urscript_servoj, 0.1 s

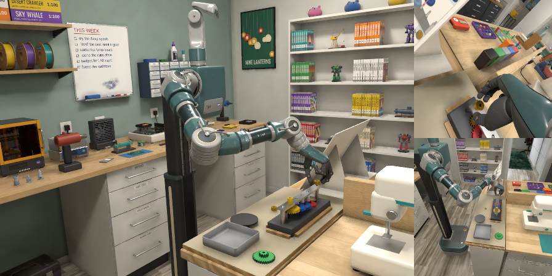R joints 52 28 -68 98 35 -67 41, 564 17 123, -1 0 -100, 91 41 -1, 28, tips 15 24 125, 24 67 126, 6 68 126, -10 41 66, -22 40 59. Torso joints 838. Base. Camera 990 -1192 550, -59 78 -20, 80 60 -5
servoj([0.9063, 0.4951, -1.1781, 1.7187, 0.6051, -1.1757, 0.7082])
rq_move(181)
set_thumb([0.015, 0.024, 0.125])
set_index([0.024, 0.067, 0.126])
set_middle([0.006, 0.068, 0.126])
set_ring([-0.010, 0.041, 0.066])
set_little([-0.022, 0.040, 0.059])
set_torso([0.838])
set_base([0.000, 0.000, 0.0000])

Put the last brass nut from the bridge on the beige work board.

servoj([0.8809, 0.4678, -1.1740, 1.7226, 0.5075, -1.2459, 0.8375])
rq_move(220)
set_thumb([0.015, 0.030, 0.125])
set_index([0.024, 0.060, 0.126])
set_middle([0.006, 0.062, 0.126])
set_little([-0.021, 0.040, 0.059])
set_base([0.000, 0.000, -0.0001])
